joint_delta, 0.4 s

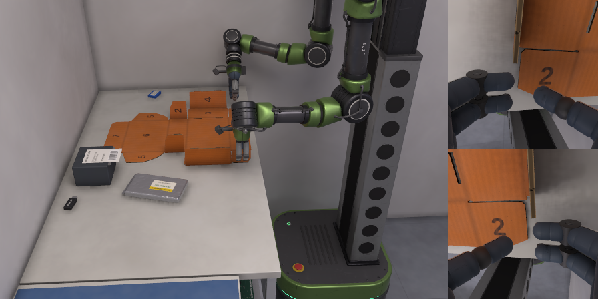R joints 19 -8 106 52 -110 85, 395 -214 41, 0 20 -98, 1 -98 -20, 18, tips 0 -18 129, 12 17 131, -12 17 131. L joints 14 -10 108 53 -105 88, 393 183 40, 0 -21 -98, 1 -98 21, 18, tips 0 18 130, 12 -16 131, -12 -17 131. Torso joints 688. Base. Camera 475 1486 892, -2 -84 -54, -100 3 -2

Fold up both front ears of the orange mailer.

R487486446485559457501t500500500i500499501m500500500 L480498437487551453501t500500500i500500500m500500500 B500500500
